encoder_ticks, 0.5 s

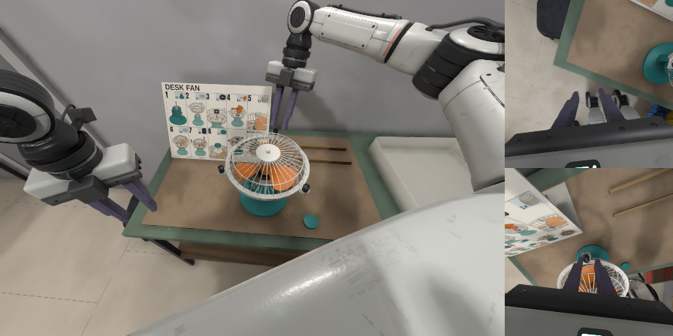R joints 98 41 -95 66 109 -96 78, 536 -273 240, -15 19 -97, -79 -61 0, 27. L joints 111 42 -106 118 103 -81 -103, 387 156 221, 0 0 -100, 7 -100 0, 49. Torso joints 376. Base. Head -21 51. Camera 141 -27 579, 58 -23 -78, -36 -93 0
3165,2518,969,2804,3289,957,2941,27,3308,2525,839,3388,3215,1125,874,49,376,0,0,2048,1809,2631

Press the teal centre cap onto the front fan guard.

3184,2744,987,3031,3282,945,3025,59,3308,2525,839,3388,3215,1125,874,49,376,0,0,2048,1809,2631
